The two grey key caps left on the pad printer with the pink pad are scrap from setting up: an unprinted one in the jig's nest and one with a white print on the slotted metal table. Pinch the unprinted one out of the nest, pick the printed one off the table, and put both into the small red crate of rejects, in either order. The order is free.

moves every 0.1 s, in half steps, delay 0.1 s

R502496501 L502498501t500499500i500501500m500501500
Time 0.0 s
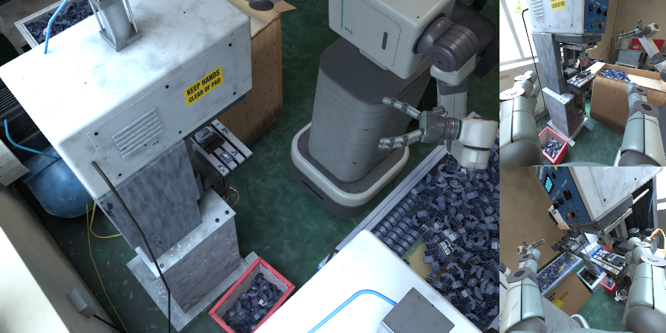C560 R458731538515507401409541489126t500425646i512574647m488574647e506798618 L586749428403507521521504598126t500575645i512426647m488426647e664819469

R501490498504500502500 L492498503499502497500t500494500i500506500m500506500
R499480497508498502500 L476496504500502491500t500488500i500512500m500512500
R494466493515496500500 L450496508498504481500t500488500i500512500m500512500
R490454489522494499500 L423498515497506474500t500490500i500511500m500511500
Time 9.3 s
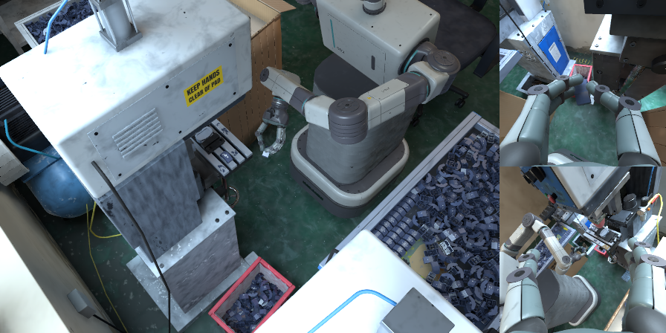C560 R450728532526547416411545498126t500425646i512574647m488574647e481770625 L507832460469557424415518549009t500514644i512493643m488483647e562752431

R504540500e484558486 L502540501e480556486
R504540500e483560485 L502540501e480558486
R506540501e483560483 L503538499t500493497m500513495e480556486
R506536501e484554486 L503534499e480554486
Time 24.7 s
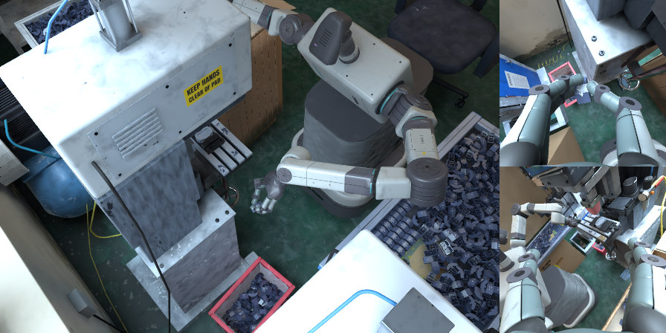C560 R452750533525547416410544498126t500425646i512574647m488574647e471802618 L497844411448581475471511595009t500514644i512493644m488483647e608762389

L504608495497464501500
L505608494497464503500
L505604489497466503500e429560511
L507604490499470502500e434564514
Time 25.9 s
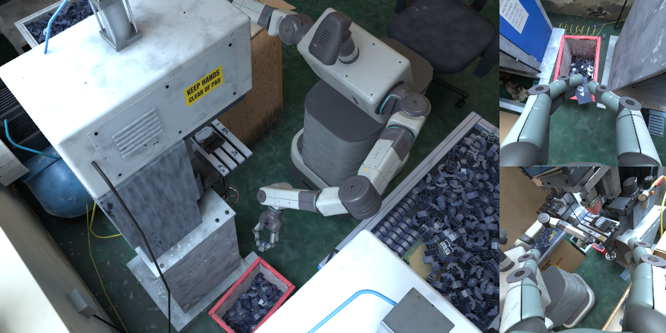C560 R452750533525547416410544498126t500425646i512574647m488574647e471802618 L502915401470578445421512560009t500515645i512493644m488484647e575801398

L518600471498496504500e494576523
L514602469498498504500e495582531
L510604469499498502500e493584539
L505600469499498502500e493584548
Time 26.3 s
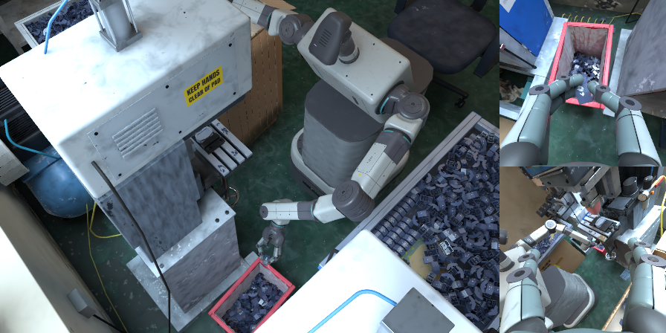C560 R452750533525547416410544498126t500425646i512574647m488574647e471802618 L505939395470576442418511557009t500515645i512493644m488484647e573818403

L503600470499498502500e495588559
L499598469501498503500e494592574
L497582474e493586581
L495566478499500502500e495578586
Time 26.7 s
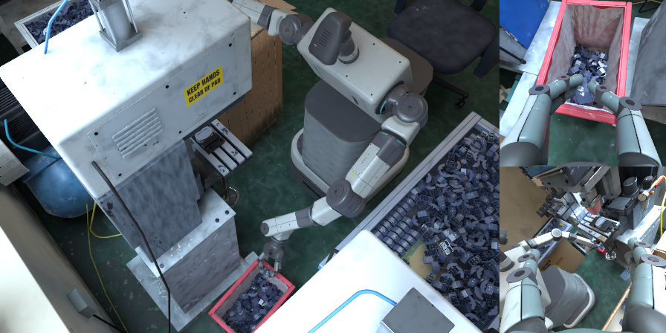C560 R452750533525547416410544498126t500425646i512574647m488574647e471802618 L505962387471576442417511555009t500515645i512493644m488484647e572836415

L494546484e494566585
L498532490t500493498m500509497e494554583
L500510496t500498499m500503499e496530556
Lt500501500i500499500m500499500
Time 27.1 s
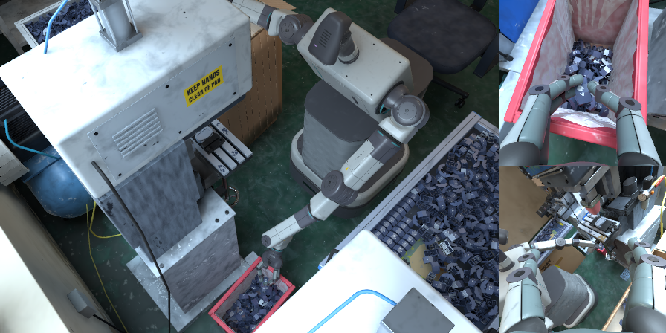C560 R452750533525547416410544498126t500425646i512574647m488574647e471802618 L504975383471575441417511555010t500515645i512493644m488484647e571851434

Li500498500m500499500
Lt500502500i500497500m500499500
L504494500t500502500i500497500m500498500
Lt500506500i500492501m500495500
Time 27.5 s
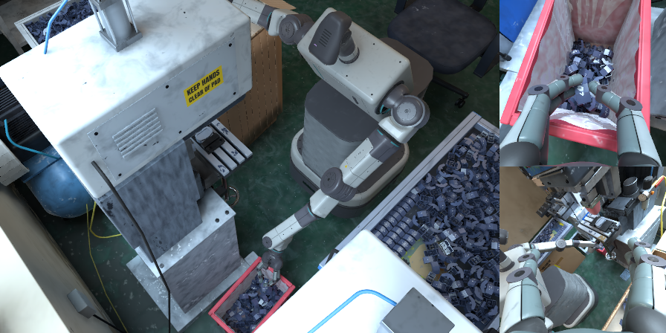C560 R452750533525547416410544498126t500425646i512574647m488574647e471802618 L504975383470575441417510555013t500517646i512492644m488482647e571851435

Lt500505500i500491502
Lt500503500i500491502m500498500
Li500494502
Li500496501
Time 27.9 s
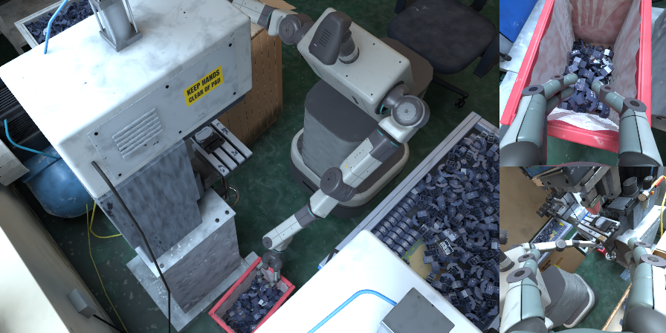C560 R452750533525547416410544498126t500425646i512574647m488574647e471802618 L504975383470575441417510555024t500522646i512483646m488478647e571851435

hold
hold
Li500499500
L503490503t500502500i500497500m500498500
L504478506t500508500i500491500m500493500
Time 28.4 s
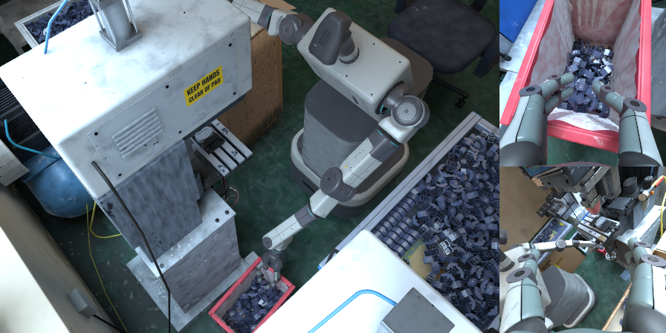C560 R452750533525547416410544498126t500425646i512574647m488574647e471802618 L504975383470575441417510555026t500522646i512479647m488478647e571851435

L507464510t500513500i500486500m500487500
L508444517t500512500
L509428524
L508416526
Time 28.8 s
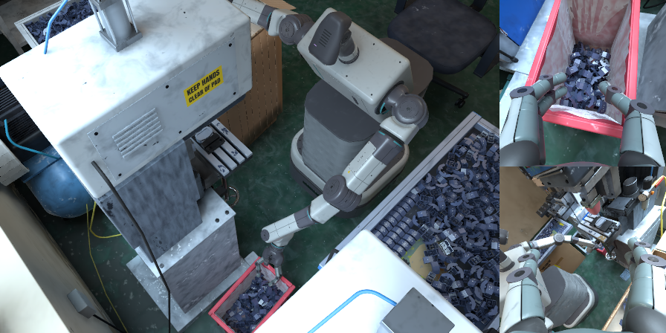C560 R452750533525547415410544498126t500425646i512574647m488574647e471802618 L505964387470575441417510555051t500535646i512466647m488467647e571838417

L504408529501502498500
L502404529
L500404529501502498500
L496412527503502499500
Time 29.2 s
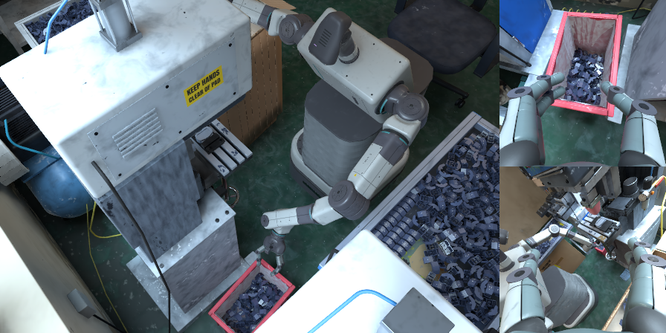C560 R452750533525547415410544498126t500425646i512574647m488574647e471802618 L506947392470575442418510556053t500536646i512465647m488466647e572825407

L494424522501502498500
L495444515501502498500
L497462512
L500480504
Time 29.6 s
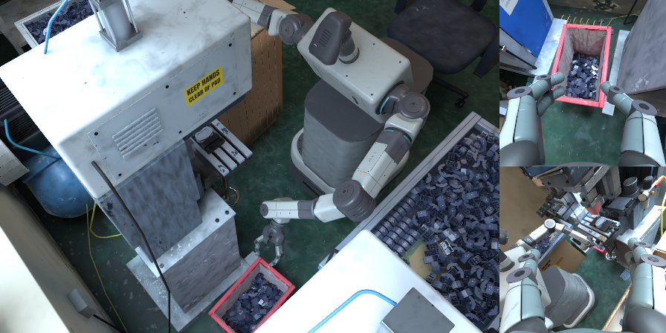C560 R452750533525547416410544498126t500425646i512574647m488574647e471802618 L505932397469576443419511558054t500536646i512465647m488465647e574813401

hold
hold
hold
hold
